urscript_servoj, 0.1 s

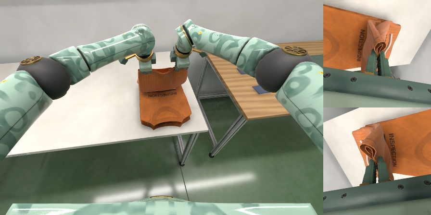R joints 88 8 -93 49 -127 75 105, 673 -76 1053, 40 7 -91, -90 -13 -41, 6. L joints 84 8 -84 57 85 -89 -4, 651 73 1053, 41 5 -91, 90 13 41, 5. Torso joints 425. Base. Head 0 52. Camera 115 0 1455, 62 0 -79, 0 -100 0
servoj([1.5407, 0.1371, -1.6194, 0.8489, -2.2079, 1.3130, 1.8401]) # right
rq_move(241) # right
servoj([1.4620, 0.1459, -1.4640, 0.9915, 1.4855, -1.5561, -0.0763]) # left
rq_move(243) # left
set_torso([0.425])
set_base([0.000, 0.000, 0.0000])
set_head([-0.0007, 0.9076])

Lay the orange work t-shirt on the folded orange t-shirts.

servoj([1.5303, 0.2135, -1.6390, 1.0175, -2.2591, 1.3097, 1.9502]) # right
rq_move(245) # right
servoj([1.4440, 0.1828, -1.4795, 1.0975, 1.4725, -1.5763, 0.0029]) # left
rq_move(255) # left
set_head([-0.0027, 0.9076])
